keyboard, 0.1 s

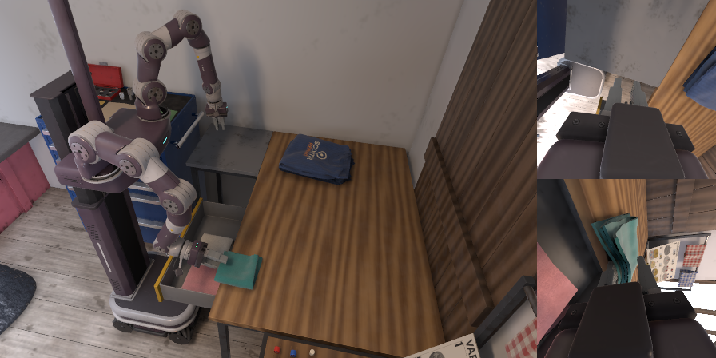R -134 1031 764, 94 28 -18, 27 -96 -5, 38. L -204 854 1424, 10 99 13, 99 -10 -2, 20. Base. Camera 1865, 2 64 77, 100 -3 0

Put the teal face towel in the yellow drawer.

R> d1 f1 s1
